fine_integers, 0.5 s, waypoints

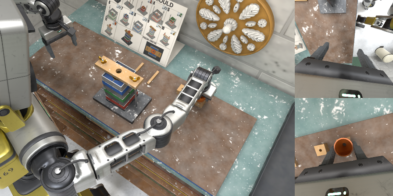R 680 -163 922, 29 8 -95, 28 -96 0, 53. L 300 259 1113, 0 0 -100, -100 -4 0, 90. Base. Camera 96 -516 1893, 34 42 -84, 78 -62 0
68048,-16303,92204,-30329,-4343,-4741,5306,29969,25938,111273,22625,-21755,-64,8975,0,0,0

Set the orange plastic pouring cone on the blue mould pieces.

68048,-16303,92804,-30323,-4426,-4687,4227,29969,25938,111273,22601,-21770,-150,8975,0,5,4
